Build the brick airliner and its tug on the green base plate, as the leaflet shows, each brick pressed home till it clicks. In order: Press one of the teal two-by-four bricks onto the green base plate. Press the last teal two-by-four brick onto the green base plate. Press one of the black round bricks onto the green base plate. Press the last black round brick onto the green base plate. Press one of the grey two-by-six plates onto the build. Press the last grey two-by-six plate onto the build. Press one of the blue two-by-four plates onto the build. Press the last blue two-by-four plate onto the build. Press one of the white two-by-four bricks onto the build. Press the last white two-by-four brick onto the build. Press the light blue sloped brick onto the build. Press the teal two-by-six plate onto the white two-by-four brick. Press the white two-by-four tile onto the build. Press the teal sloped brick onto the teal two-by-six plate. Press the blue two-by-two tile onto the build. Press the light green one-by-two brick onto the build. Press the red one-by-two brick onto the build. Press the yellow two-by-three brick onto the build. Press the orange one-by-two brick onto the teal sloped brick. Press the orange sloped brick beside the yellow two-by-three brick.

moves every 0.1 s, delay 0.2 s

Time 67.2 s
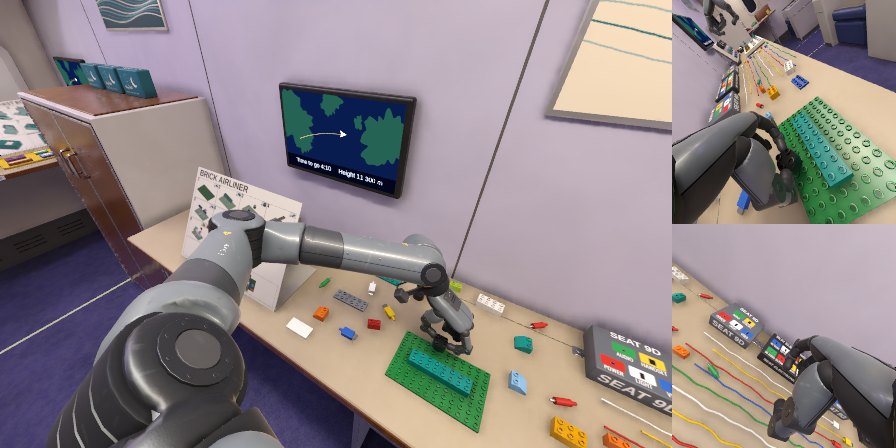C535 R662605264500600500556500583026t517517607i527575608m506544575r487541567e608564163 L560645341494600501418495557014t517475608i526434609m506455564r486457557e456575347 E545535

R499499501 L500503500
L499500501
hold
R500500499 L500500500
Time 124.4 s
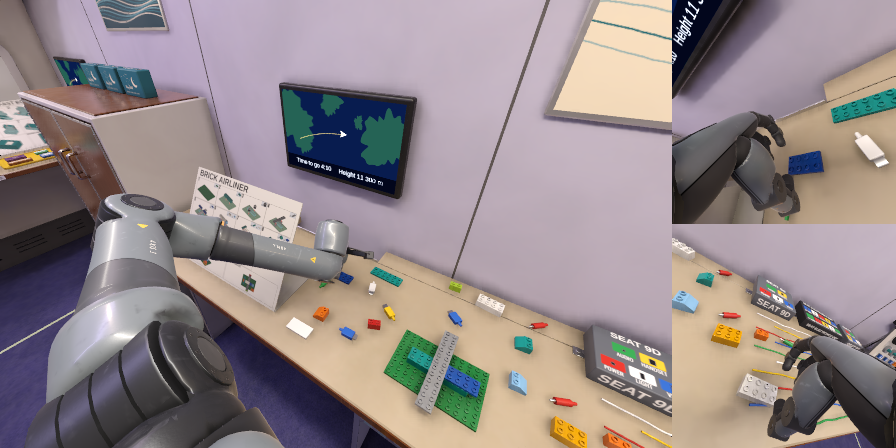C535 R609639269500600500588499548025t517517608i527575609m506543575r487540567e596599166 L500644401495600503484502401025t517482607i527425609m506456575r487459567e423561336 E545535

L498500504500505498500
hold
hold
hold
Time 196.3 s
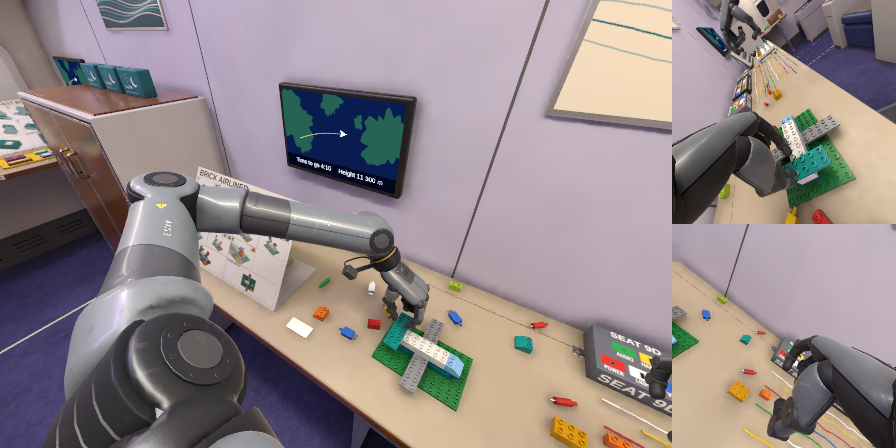C535 R607604292500600500556500583025t517518607i527575609m506544575r487540566e605599192 L536632350501600500413501549009t517471624i525436625m506456575r487460567e435556343 E545535

hold
hold
hold
hold
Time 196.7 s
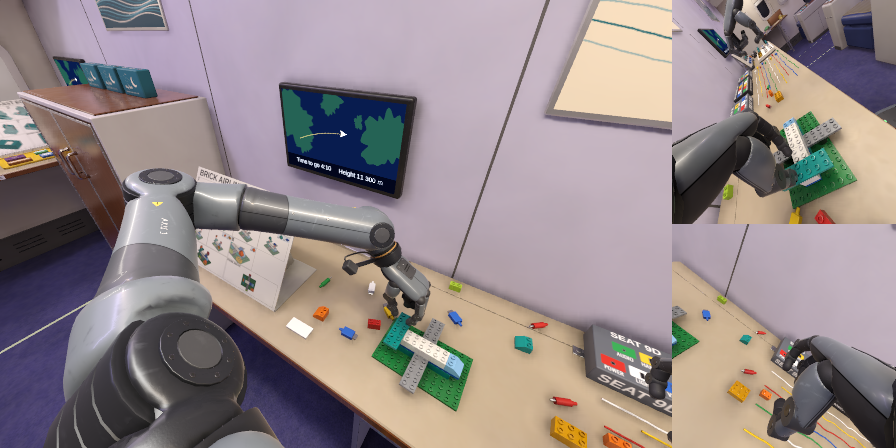C535 R607604292500600500556500583025t517518607i527575609m506544575r487540566e605599192 L536630350500600499413501549008t517471624i525436625m506456575r487460567e434555342 E545535

Lt499501500i500498501
Lt499510502i501488503
Lt499524502i502474502
Lt500535499i503468499
Lt501531497i503471496
Lt501521496
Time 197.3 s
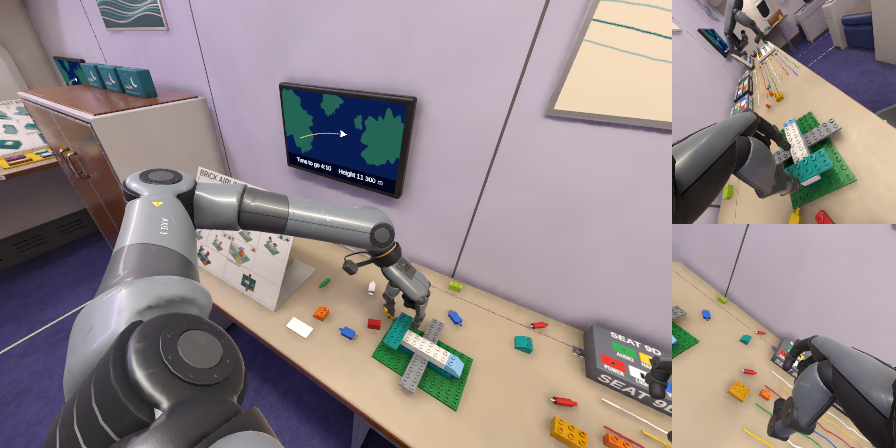C535 R607604292500600500556500583025t517518607i527575609m506544575r487540566e605599192 L536630350500600499413501549032t516486626i527418628m506456575r487460567e434555342 E545535

hold
hold
Li500499500
hold
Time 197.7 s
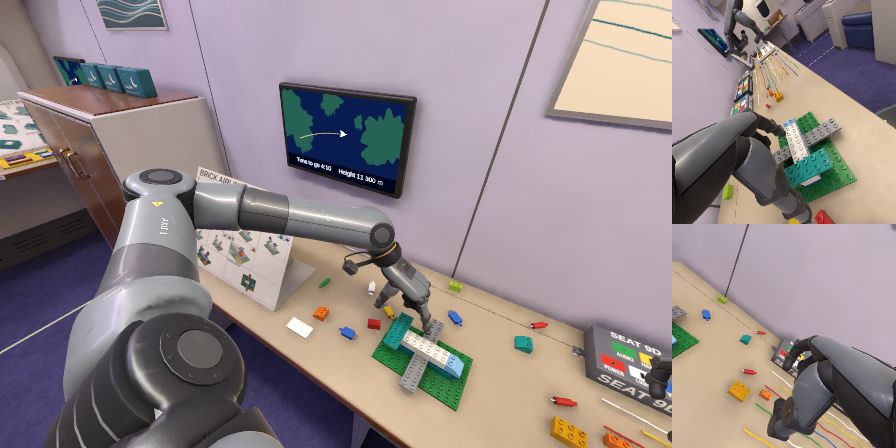C535 R607604292500600500556500583025t517518607i527575609m506544575r487540566e605599192 L536630350500600499413501549069t517512622i529395624m506456575r487460567e434555342 E545535

hold
hold
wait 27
Le499505500
Le496513499
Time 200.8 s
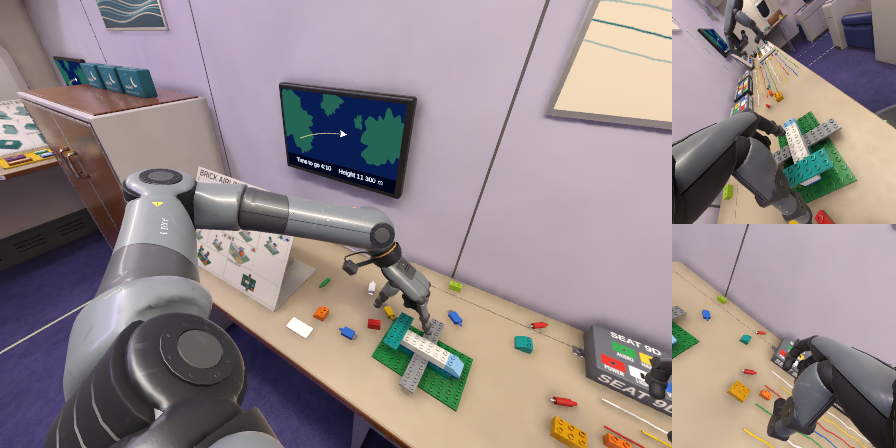C535 R607604292500600500556500583025t517518607i527575609m506544575r487540566e605599192 L536630350500600499413501549070t517513622i529395624m506456575r487460567e434555342 E545535

Re500502501 Le496519498
Le496521497
Le496524496
Le497528495
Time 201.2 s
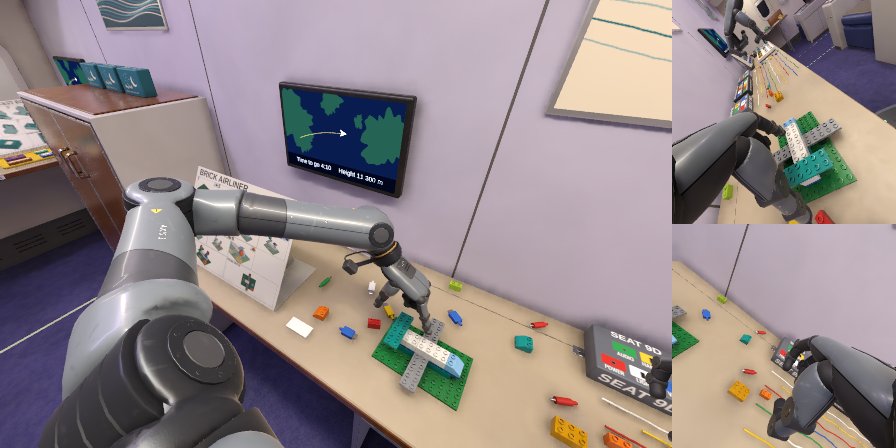C535 R607604292500600500556500583025t517518607i527575609m506544575r487540566e605599192 L536630350500600499413501549070t517513622i529395624m506456575r487460567e433559342 E545535

Le499528495
Le500529494
L500497499t500491502i500503501e499527493
L499489497500495500500t500485502i499508502e495511494
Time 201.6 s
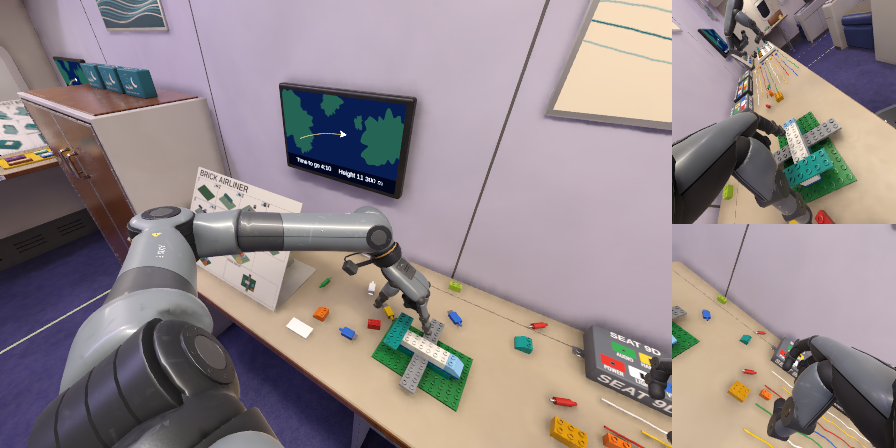C535 R607604292500600500556500583025t517518607i527575609m506544575r487540566e605599192 L536630350500600499413501549070t517513622i529395624m506456575r487460567e432571340 E545535

L497480494501488501500t500483497i499511501
L493468488501479500500t500488494i499512500
L490458482500473499500t500489488i499510496
L488454478499470499500t500488487i499510491
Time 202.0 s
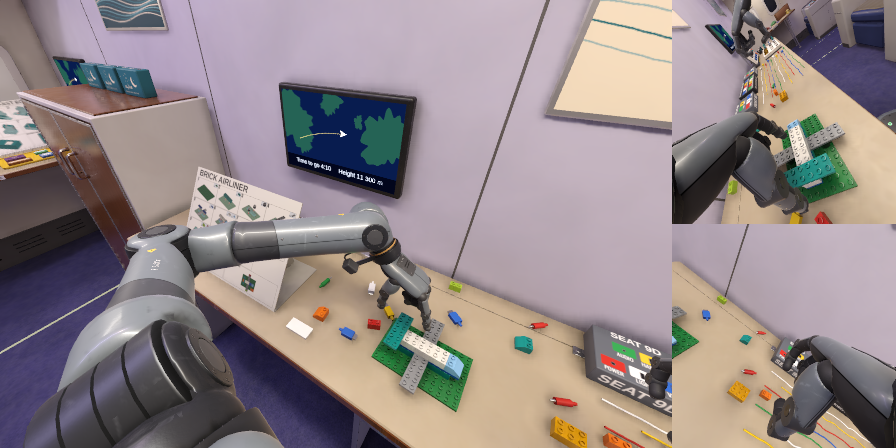C535 R607604292500600500556500583025t517518607i527575609m506544575r487540566e604599192 L535626349500600500409500541053t517499624i528402626m506456575r487460567e429575337 E545535

L489455478499470500500i499512485e478451483
L492462489499475500500t500497494i499511487e486463485
L495468502499480499500t500498498i500503493e491464486
L493474510499483499500i500503498e493468486
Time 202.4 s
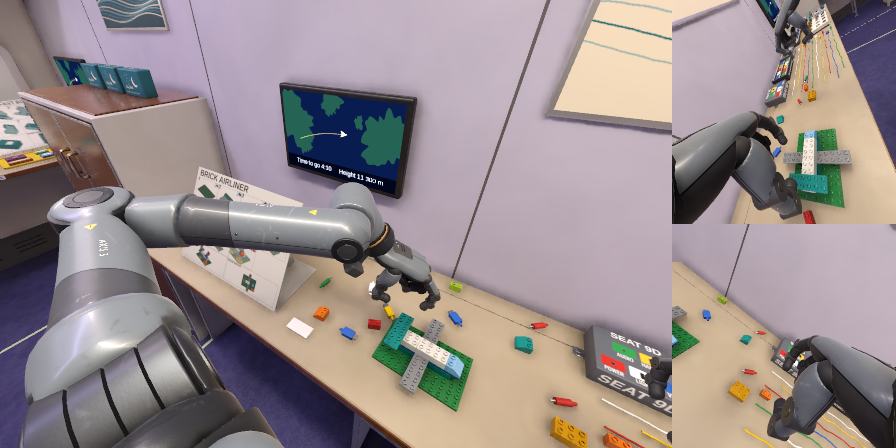C535 R607604292500600500556500583025t517518607i527575609m506544575r487540566e605599192 L531606341501600500400501499031t517484610i527418617m506456575r487460567e417555331 E545535

R500500500 L478491522500483499500e482504483
L461509536500483499500e472546479
L452525539500484499500e470553472
L452536534500486499500e473541466
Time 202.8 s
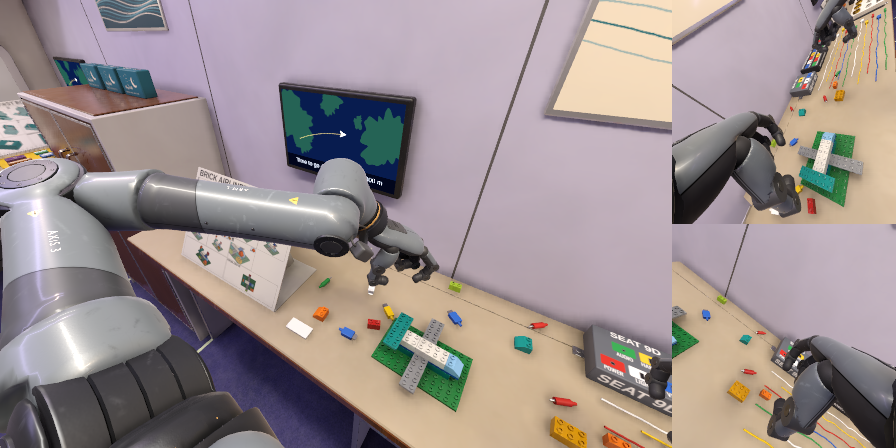C535 R606605292500600500556500583025t517518607i527575609m506544575r487540566e604599192 L525596345502600500404502471026t517483608i527424609m506456575r487460567e411547324 E545535

L454540528501485500500e477532464
L456541522501484500500e482532463
L457542517501481500500e485530462
L457542513500477500500
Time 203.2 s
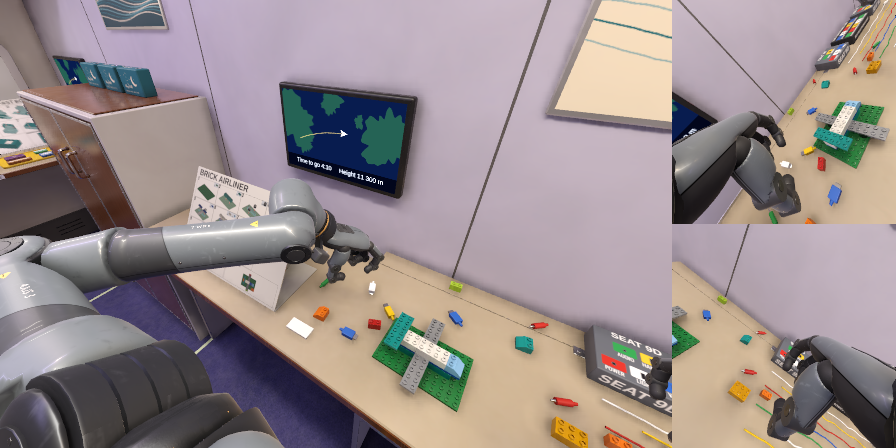C535 R607604292500600500556500583025t517518607i527575609m506544575r487540566e605599191 L505609359504600500414504450025t517483608i527425609m506456575r487460567e400566310 E545535

L457541506500474499500
L457539499501472499500
L459535493501472500500
L464530490501475500500
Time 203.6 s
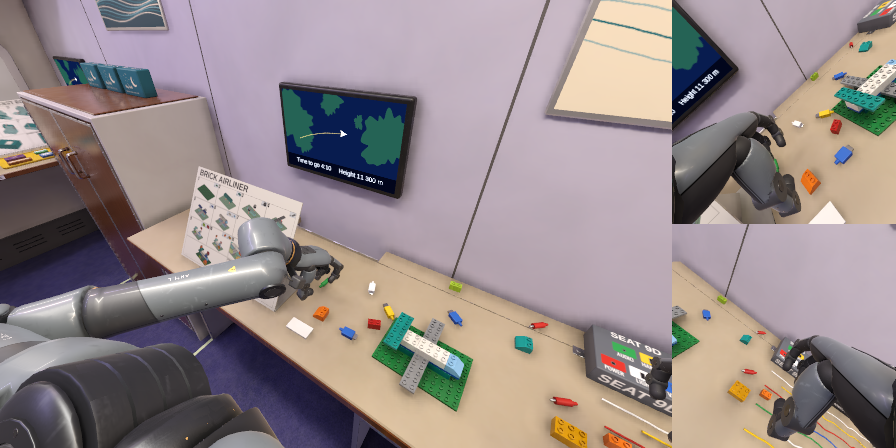C535 R607604292500600500556500583025t517518607i527575609m506544575r487540566e605599191 L486627365505600502435504424025t517483608i527425609m506456575r487460567e395578293 E545535

L479525489500484500500
L494520490500492501500
R500500501 L500511494
L501504498
